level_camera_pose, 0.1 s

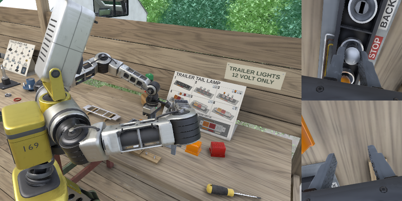R 135 620 778, 0 100 1, -51 1 -86, 54. L 24 635 997, 0 100 0, -52 0 -85, 24. Base. Camera 1514, 1 44 90, 100 -3 0
R534655444500600501449501414054 L506659499500600500448500415024 B500500500

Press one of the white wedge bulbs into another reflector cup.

L506660499500600500448500415014
